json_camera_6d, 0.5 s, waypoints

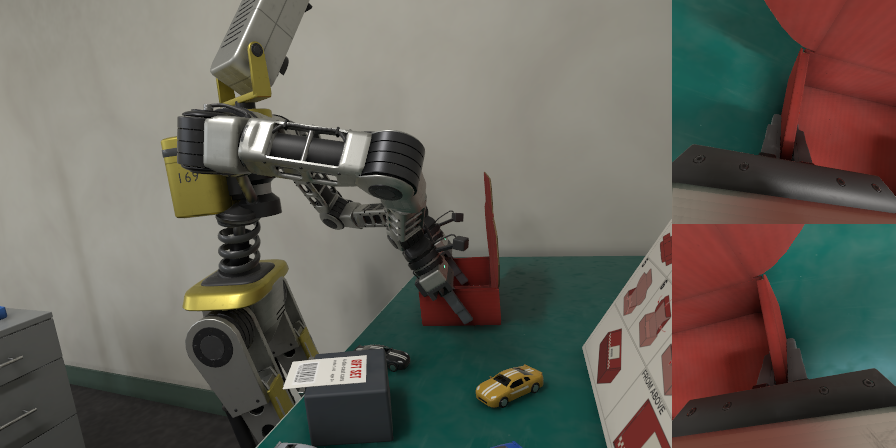R 264 186 877, 59 81 -1, -28 20 -94, 9. L 325 138 1104, 61 80 -2, -27 19 -94, 10. Base. Camera 379, -13 -98 -16
{"right": {"position": [0.264, 0.186, 0.877], "rotation": [0.756, -0.559, -0.339, -0.277, 0.195, -0.941], "gripper": 0.009}, "left": {"position": [0.325, 0.138, 1.104], "rotation": [0.747, -0.576, -0.331, -0.274, 0.186, -0.943], "gripper": 0.010}, "base": [0.000, 0.000, 0.000]}

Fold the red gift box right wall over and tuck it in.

{"right": {"position": [0.262, 0.185, 0.876], "rotation": [0.723, -0.604, -0.335, -0.278, 0.190, -0.942], "gripper": 0.024}, "left": {"position": [0.324, 0.139, 1.106], "rotation": [0.731, -0.596, -0.332, -0.274, 0.189, -0.943], "gripper": 0.024}, "base": [0.000, 0.000, 0.000]}
